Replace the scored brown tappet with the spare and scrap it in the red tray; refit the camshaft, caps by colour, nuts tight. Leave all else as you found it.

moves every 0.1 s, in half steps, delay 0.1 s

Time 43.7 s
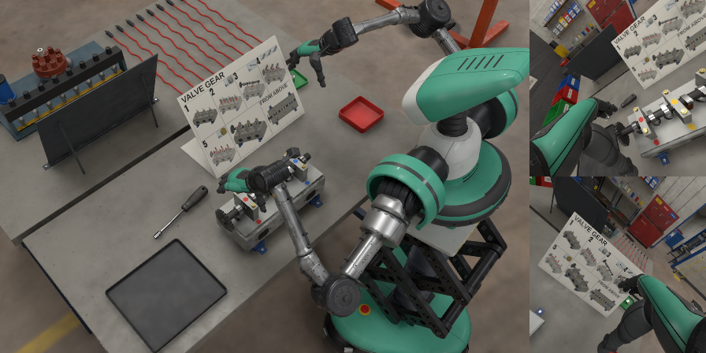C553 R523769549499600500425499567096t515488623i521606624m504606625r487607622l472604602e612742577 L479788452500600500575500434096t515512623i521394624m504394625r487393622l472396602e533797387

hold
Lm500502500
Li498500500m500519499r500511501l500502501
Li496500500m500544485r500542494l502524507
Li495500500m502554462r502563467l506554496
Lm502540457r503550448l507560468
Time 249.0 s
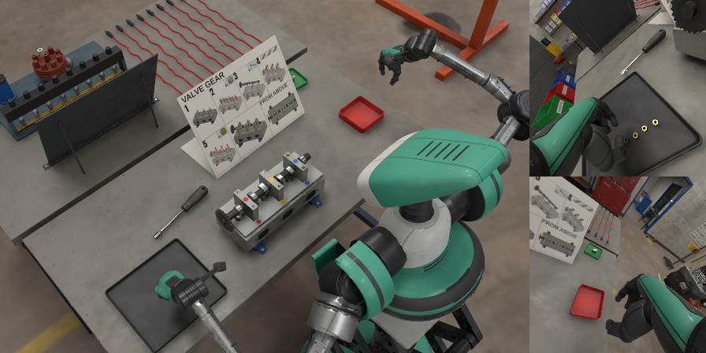C553 R588786564500600500457500590022t515521624i516572625m506544574r490540566l479539560e670771510 L435831406500600501569501427007t517469607i518437608m506456574r490459565l479461559e503802324

L543412546498520499500e466482511
L546414549500540500500r500500501e460474515
L549420552500556500500e454466519
L553428558501568498500e447460527
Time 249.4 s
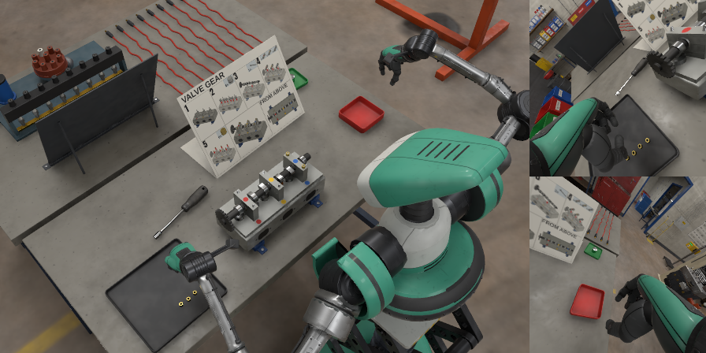C553 R588786564500600500457500590022t515521624i516572625m506544574r490540566l479539560e670771510 L443815415499600500553501415007t517469607i518437608m506456574r490460566l479461559e497798326

L559440565501572498500e446452529
L565454571501572498500e448440530
L569472577501572498500e448428536
L573484579501572498500
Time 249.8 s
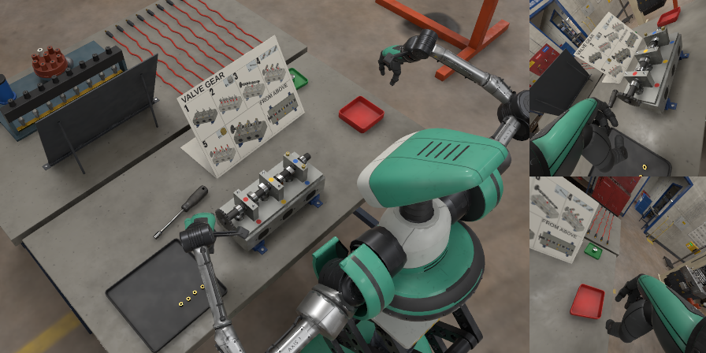C553 R588786564500600500457500591022t515521624i516572625m506544574r490540566l479539560e670771510 L459802431499600500497500400007t517469607i518437608m506456574r490460566l479461559e483783334

L575494579501570498500
L574498581501570498500
L574502581501572498500e457418582
L574502581503572499500e462418595
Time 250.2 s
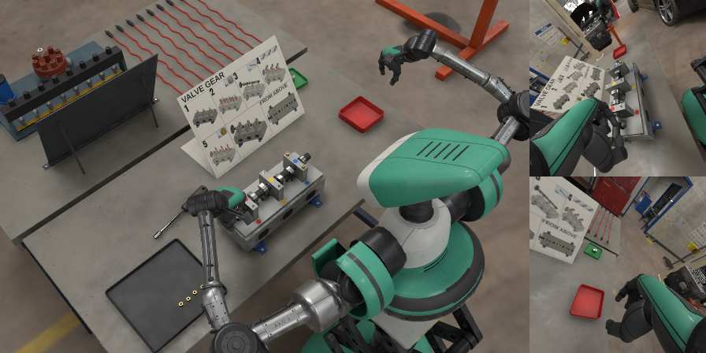C553 R588786564500600500457500591022t515521624i516572625m506544574r490540566l479539560e670771510 L475802448499600499446499416007t517469607i518437608m506456574r490460566l479461559e473767349

L572502580503570499500
L573502579501570498500
L575502579501570498500
L574502581503570499500e495466639
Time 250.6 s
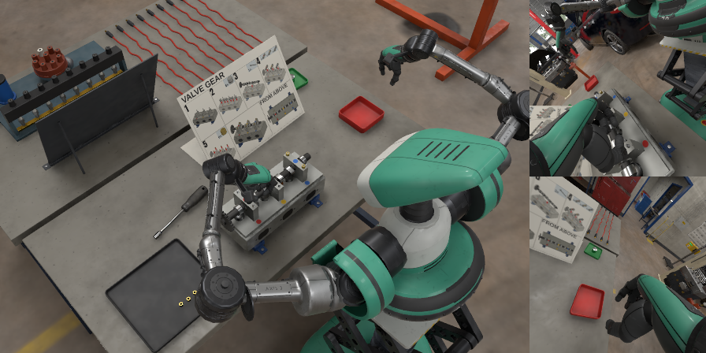C553 R588786564500600500457500591022t515521624i516572625m506544574r490540566l479539560e670771510 L491802465499600499411499454007t517469607i518437608m506456574r490460566l479461559e468754375

L575502579503570499500e507476641
L576500577501570498500e515500642
L574502575501570498500e525518644
L570504571501570498500e542516639
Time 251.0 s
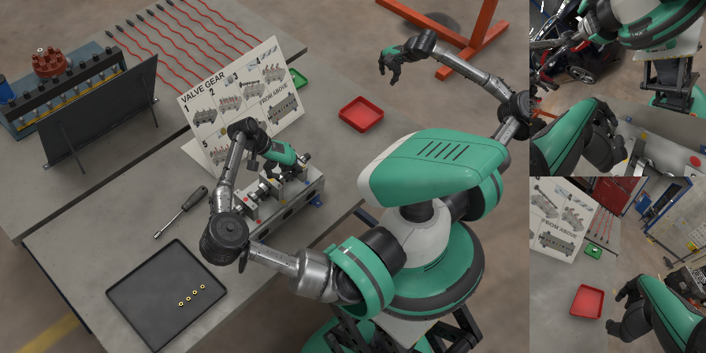C553 R588786564500600500457500591022t515521624i516572625m506544574r490540566l479539560e670771510 L506802480500600499400500499007t517469607i518437608m506456574r490460566l479461559e470752398

L560504561502570501500e554510625
L552510549502570501500e561510610
L538516536502570501500e560516591
L522524521500566500500e551518568
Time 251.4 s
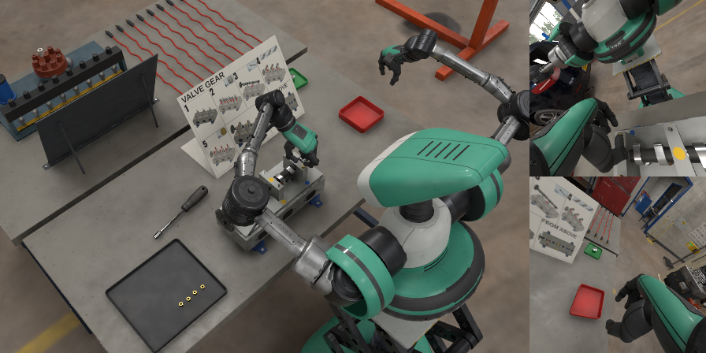C553 R588786564500600500457500591022t515521624i516572625m506544574r490540566l479539560e670771510 L519804493500600500417500555007t517469607i518437608m506456574r490460566l479461559e484756430

L510518508500542500500
L502512501
hold
hold
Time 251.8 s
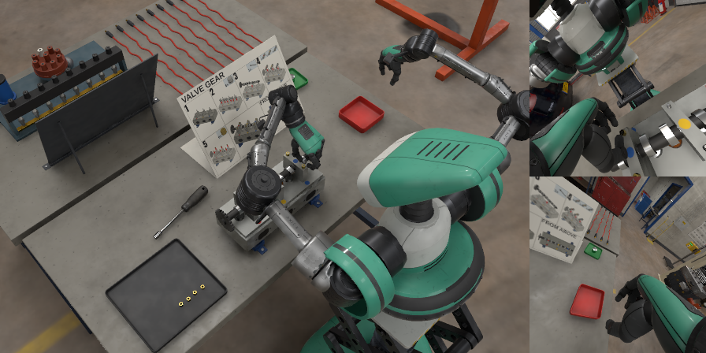C553 R588786564500600500457500590022t515521624i516572625m506544574r490540566l479539560e670771510 L520807494500600500428500570007t517469607i518437608m506456574r490460566l479461559e488757434

L500500500
hold
hold
hold
L501508498
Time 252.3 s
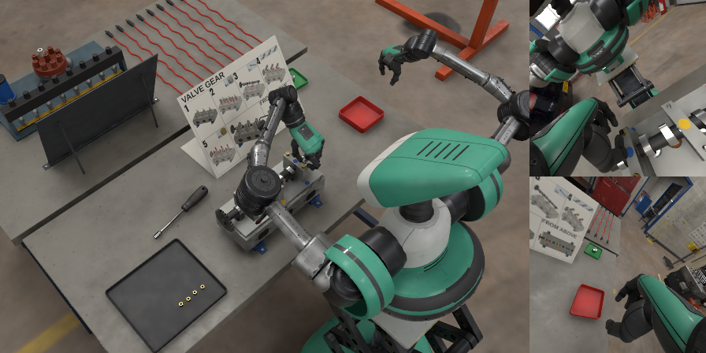C553 R588786564500600500457500590022t515521624i516572625m506544574r490540566l479539560e670771510 L520807494500600500428500570007t517469607i518437608m506456574r490460566l479461559e488757434

L501516498
L501518498
L500514500t500497500i500503500
L500508500500494500500t501495500i501506500
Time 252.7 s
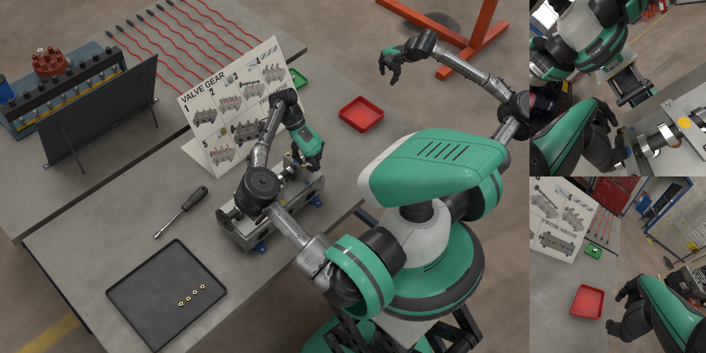C553 R588786564500600500457500590022t515521624i516572625m506544574r490540566l479539560e670771510 L520810494500600500428500570007t517469607i518437608m506456574r490460566l479461559e487759434

L500502500500490500500
Lt500502500i501506500
Lt500500498i500503498
L498500499502498501500t501497497i501504497m500500498r500500498l500500498
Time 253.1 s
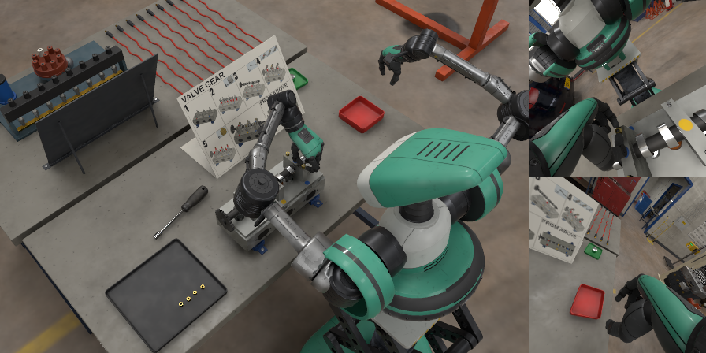C553 R588786564500600500457500590022t515521624i516572625m506544574r490540566l479539560e670771510 L521811494500600500425500566004t517467607i518441609m506456574r490460566l479461559e487759434

Lm500500497r500500497
L500498500500500500500t501496498i501504498m500500497r500500497l501500497
Lt500496499i500505498m500500497r500500497
Lt500496499m500500497r500500497l501499498
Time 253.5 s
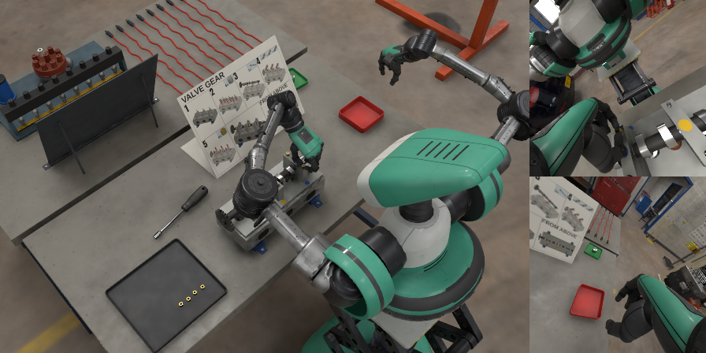C553 R588786564500600500457500590022t515521624i516572625m506544574r490540566l479539560e670771510 L520811494499600500425500566001t518465605i519443607m506456571r490460563l479461557e486759434

L499498497500492500500t501494498i501506498m500500497r500500497l500500498
L498500499500454500500t501496499i501504499m500500497r500500497l500500498e474492467
L497500501500414500500m500500497l500499498e449500436
L496500500502392501500t501496498m500500497r500499498
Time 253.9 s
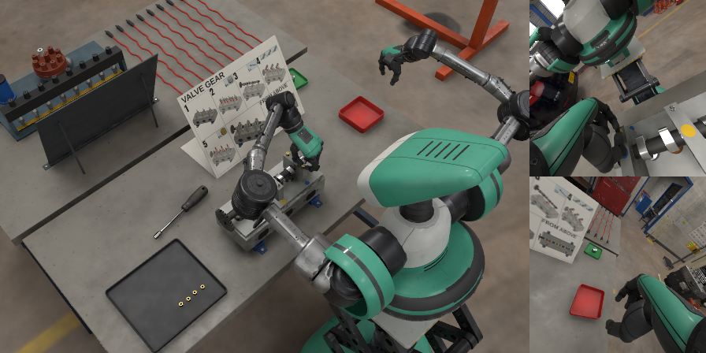C553 R588786565500600500457500590022t515521624i516572625m506544574r490540566l479539560e670771510 L520811494499600500412499547000t517465606i519444608m506456567r490460560l479460554e481759427

L494500498503388499500t501495497i501504497r500499498l500499498
Re500498500 L496498500503386499500t501494497i500505497m500499498e457476403
L496498499501386498500t501494497i501506496r500499498l500499499
L496498499501390498500t501493497i501507496l500499499e493440423
